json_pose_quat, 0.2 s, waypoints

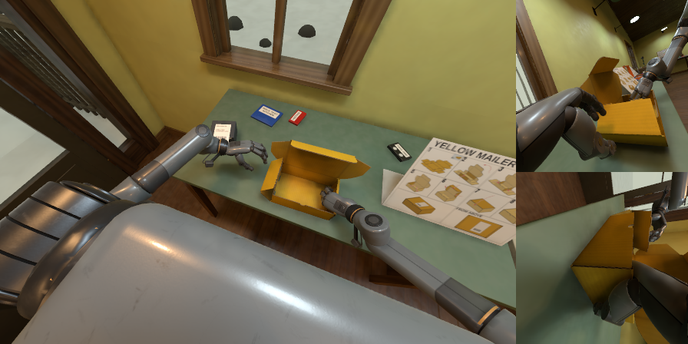R 465 -166 21, 68 -8 -73, 10 100 -1, 9, tips 17 33 122, 24 57 123, 6 61 124, -14 60 121. L 455 161 116, 0 -63 -78, -54 65 -52, 49, tips 17 -15 124, 27 -80 125, 6 -81 125, -16 -83 121. Base. Head 21 60. Camera 108 26 696, 47 18 -87, 36 -93 0
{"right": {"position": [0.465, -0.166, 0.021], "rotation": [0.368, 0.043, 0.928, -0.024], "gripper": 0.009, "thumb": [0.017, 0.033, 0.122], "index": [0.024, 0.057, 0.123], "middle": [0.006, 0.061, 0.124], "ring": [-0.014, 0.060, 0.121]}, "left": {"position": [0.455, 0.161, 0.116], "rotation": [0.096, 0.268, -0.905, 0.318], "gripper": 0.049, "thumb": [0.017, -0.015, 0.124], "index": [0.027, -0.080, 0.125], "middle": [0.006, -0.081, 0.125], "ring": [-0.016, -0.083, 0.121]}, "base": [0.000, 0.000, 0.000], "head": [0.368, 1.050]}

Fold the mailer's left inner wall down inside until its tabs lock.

{"right": {"position": [0.459, -0.154, 0.007], "rotation": [0.386, 0.031, 0.922, -0.014], "gripper": 0.000, "thumb": [0.018, 0.047, 0.118], "index": [0.024, 0.054, 0.121], "middle": [0.006, 0.058, 0.122], "ring": [-0.014, 0.058, 0.120]}, "left": {"position": [0.451, 0.160, 0.116], "rotation": [0.015, 0.153, -0.928, 0.340], "gripper": 0.052, "thumb": [0.017, -0.012, 0.124], "index": [0.027, -0.081, 0.125], "ring": [-0.016, -0.081, 0.121]}}
